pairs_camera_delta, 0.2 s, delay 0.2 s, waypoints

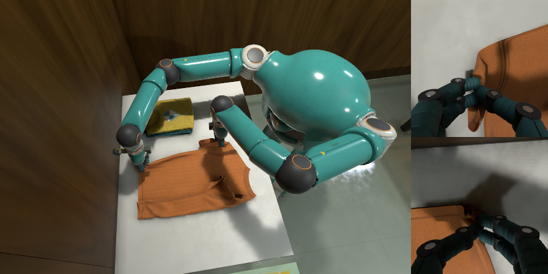R -242 102 934, -3 45 89, -11 -89 44, 0, tips 0 -4 142, 12 6 145, -12 6 145. L 57 10 950, 2 44 90, 11 89 -44, 0, tips 0 3 142, 12 -7 145, -12 -7 145. Base. Camera 1660, -2 -52 -85

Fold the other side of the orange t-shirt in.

R: position x=+1 y=+2 z=-9 rotation rx=+0.6 ry=-0.4 rz=+0.3 thumb thumb_x=+0 thumb_y=+16 thumb_z=-9 index index_x=+0 index_y=-13 index_z=-7 middle middle_x=+0 middle_y=-14 middle_z=-7 | L: position x=+2 y=+3 z=-27 thumb thumb_x=+0 thumb_y=-15 thumb_z=-8 index index_x=+0 index_y=+14 index_z=-7 middle middle_x=+0 middle_y=+15 middle_z=-7 | base forward=+0 left=+0 turn_left=+0.0
